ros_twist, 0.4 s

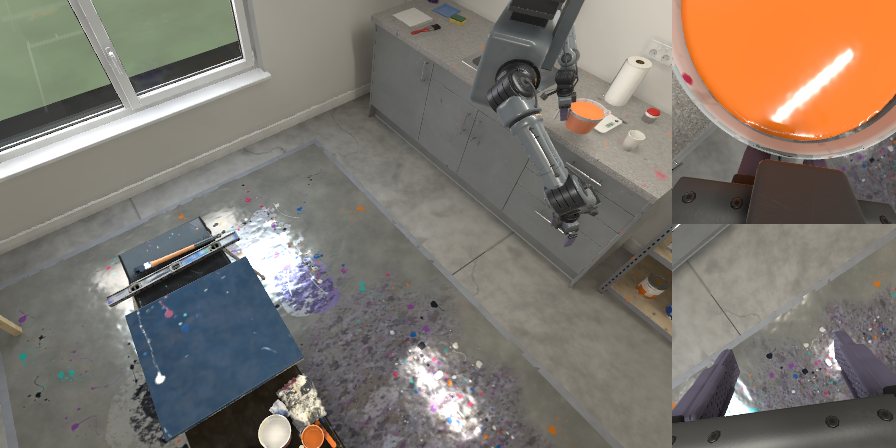R 422 -143 224, 18 15 -97, 65 -76 0, 94. L 274 486 321, 35 6 -93, 21 -98 1, 24. Base. Camera 89 -1391 1535, -30 52 -80, 87 49 -1

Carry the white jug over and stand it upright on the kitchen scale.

right_twist: {linear: {x: 0.000, y: 0.000, z: 0.000}, angular: {x: 0.00, y: 0.00, z: 0.00}}
right_gripper: {position: 0.094}
left_twist: {linear: {x: 0.053, y: 0.161, z: 0.004}, angular: {x: -0.02, y: 0.00, z: 0.41}}
left_gripper: {position: 0.001}
cmd_vel: {linear: {x: 0.000, y: 0.000}, angular: {z: 0.000}}
